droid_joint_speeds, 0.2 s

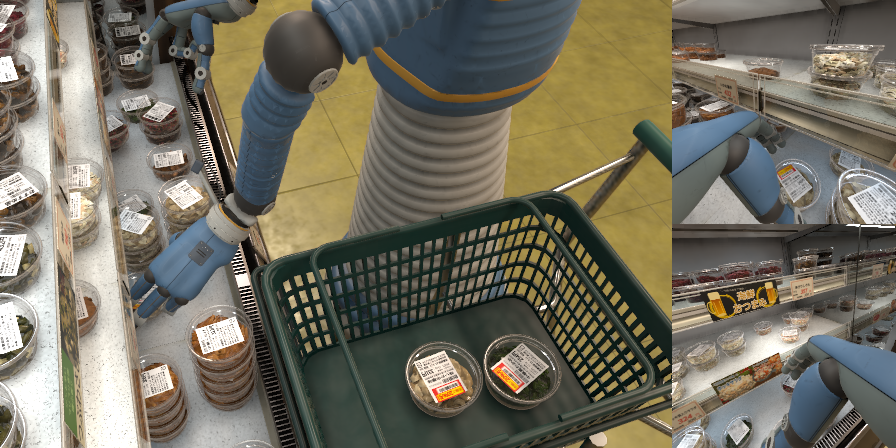R joints 84 41 39 123 -6 80 6, 602 -238 285, 51 43 -74, 68 -73 5, 129, tips 27 -3 198, 41 152 200, 11 152 200, -18 64 106. L joints 75 9 24 74 11 54 21, 761 199 84, 46 -36 -81, -68 -73 -6, 144, tips 27 10 198, 42 -160 200, 11 -159 200, -18 -65 107. Torso joints 467. Camera 662 1058 1161, -22 -62 -75, -94 34 0

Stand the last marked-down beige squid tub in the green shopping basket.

[0.00, 0.00, 0.00, 0.00, 0.00, 0.00, 0.00, 0.16, 0.000, 0.000, 0.000, 0.000, 0.000, 0.000, 0.000, 0.000, 0.000, 0.000, 0.000, 0.000, -0.11, -0.09, 0.02, -0.25, 0.07, -0.11, -0.05, 0.11, 0.000, -0.025, 0.000, 0.000, 0.022, 0.001, 0.000, 0.018, 0.000, 0.000, 0.000, 0.000, 0.000]
